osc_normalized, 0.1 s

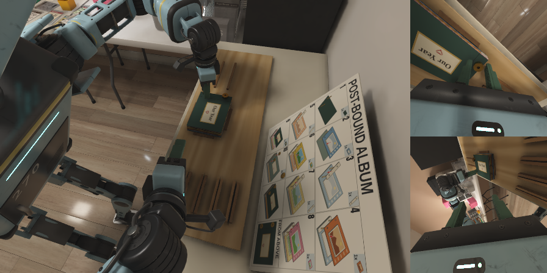R 471 41 1020, -13 90 -41, -1 -41 -91, 60. L 446 395 878, -1 1 -100, -38 92 1, 30. Camera 589 -180 1436, -15 56 -81, 98 21 -4

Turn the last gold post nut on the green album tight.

[0.000, 0.000, 0.000, 0.000, 0.000, 0.000, -0.09, 0.000, 0.006, -0.004, 0.000, -0.006, 0.342, 0.46]
